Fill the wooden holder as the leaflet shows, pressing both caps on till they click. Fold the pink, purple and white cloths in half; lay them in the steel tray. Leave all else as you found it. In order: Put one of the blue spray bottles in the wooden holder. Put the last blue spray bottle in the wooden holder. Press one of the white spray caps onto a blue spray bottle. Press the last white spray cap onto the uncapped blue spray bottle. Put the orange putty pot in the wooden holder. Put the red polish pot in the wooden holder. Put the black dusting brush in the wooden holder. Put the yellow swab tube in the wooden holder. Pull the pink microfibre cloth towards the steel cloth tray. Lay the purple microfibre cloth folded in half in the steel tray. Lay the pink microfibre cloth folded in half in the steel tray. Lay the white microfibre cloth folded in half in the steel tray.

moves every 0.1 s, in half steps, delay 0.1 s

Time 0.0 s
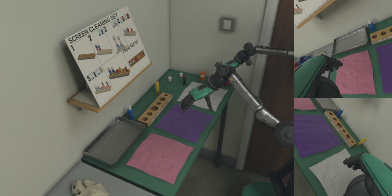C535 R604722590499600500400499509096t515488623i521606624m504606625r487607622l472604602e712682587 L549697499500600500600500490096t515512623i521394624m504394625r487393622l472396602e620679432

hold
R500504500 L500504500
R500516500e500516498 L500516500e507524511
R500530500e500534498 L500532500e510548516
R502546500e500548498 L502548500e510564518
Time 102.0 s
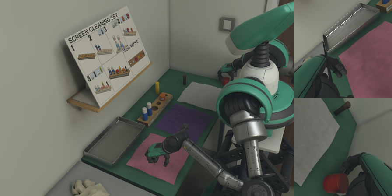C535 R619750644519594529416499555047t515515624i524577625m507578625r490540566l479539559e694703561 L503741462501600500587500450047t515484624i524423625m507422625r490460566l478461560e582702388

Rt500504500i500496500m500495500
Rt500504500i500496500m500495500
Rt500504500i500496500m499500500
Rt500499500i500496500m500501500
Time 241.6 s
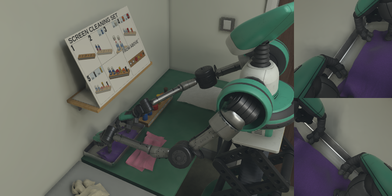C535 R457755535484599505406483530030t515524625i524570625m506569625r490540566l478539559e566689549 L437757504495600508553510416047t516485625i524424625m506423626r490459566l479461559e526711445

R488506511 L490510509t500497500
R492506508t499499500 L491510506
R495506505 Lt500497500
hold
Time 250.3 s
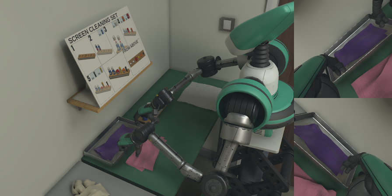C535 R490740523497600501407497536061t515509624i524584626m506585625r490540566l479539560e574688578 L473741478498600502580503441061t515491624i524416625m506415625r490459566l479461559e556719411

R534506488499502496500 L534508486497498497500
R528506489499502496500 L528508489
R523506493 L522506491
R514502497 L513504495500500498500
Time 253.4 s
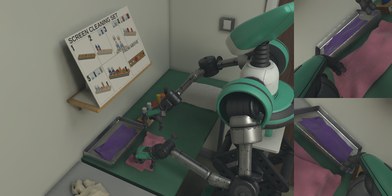C535 R498741521500600500407500537061t515509624i524584626m506585625r490540566l479539560e575690579 L487758476487599509580515442061t514491624i524416625m506415625r490459566l479461559e579723409

hold
hold
Lt502499501
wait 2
L496506501
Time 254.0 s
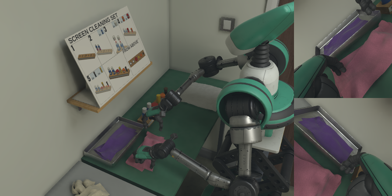C535 R498741521500600500407500537061t515509624i524584626m506585625r490540566l479539560e575690579 L487757476487599509580515442060t515491625i524416625m506415625r490459566l479461559e579723409

L494506501t502500500
L490508502
L486508503t501498499
L484508504t501496499
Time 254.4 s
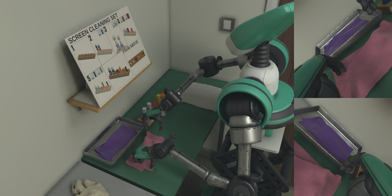C535 R498741521500600500407500537061t515509624i524584626m506585625r490540566l479539560e575690579 L485757477488599508580515442065t517496625i524416625m506415625r490459566l479461559e577723409

L482508504t500493500
L482508504t499490500
L481508505t498489500
L482508504t497487500
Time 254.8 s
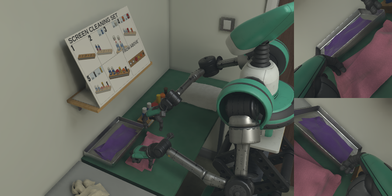C535 R498741521500600500407499537061t515509624i524584626m506585625r490540566l479539560e575690579 L482758477488599508580515442067t518498624i524416625m506415625r490459566l479461559e575724410

L482508504t497486500
L484508502t497487500
L486508501t497487500
Lt497487500
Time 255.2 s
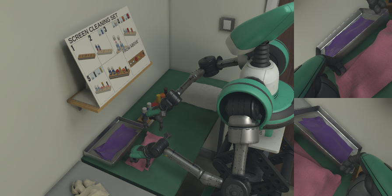C535 R498741521500600500407499537061t515509624i524584626m506585625r490540566l479539560e575690579 L480758478488599509580515442063t517494624i524416625m506415625r490459566l479461559e573724411

Lt497487500
hold
Lt497490500
hold
Rt500501500m500499500 Lt498493500
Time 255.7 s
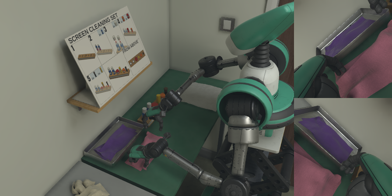C535 R498741521500600500407499537061t515509624i524584626m506585625r490540566l479539560e575690579 L480758478488599509580515442057t515488625i524416625m506415625r490459566l479461559e572724411

R501506498t500506500i500496500m500495500 L494508499
R505512495 L492508500t498495500
R510518491t500505500i500496500m500495500 L490510500
R514524489500500498500t500503500i500499500m500498500l500500499 L488510501t498495499
R516530488t500510499i500495499m500495499r500501498l500500498 L486510501
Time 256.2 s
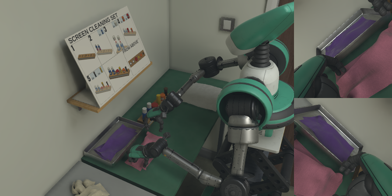C535 R499743520500600500407499537051t515514624i524580626m506580625r490540566l479539560e575691579 L479757478488599509580515442059t515490625i524416625m506415625r490459566l479461559e572724411

R512534491t500503500i500498500m500498500r500500499l501500500 L484512502t497493499
R511534493t500498500i500499500m500501500r499500500 L484510502500502502500
R507534494m500502500r500500501l500500501e504508499 L486512501
R505530497 L486512501
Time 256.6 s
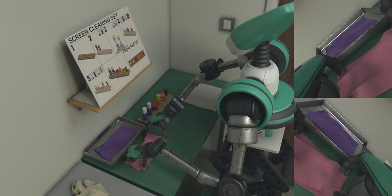C535 R503750518500600500407500537046t515517624i524578626m506578625r490540566l479539559e577695578 L477758479488599508580515442062t516493624i524416625m506415625r490459566l479461559e569724412

R501524498t500499500 L488512501t496490500
R500516498 L490512500t496489500
Lt496488500
L494512499t496487500
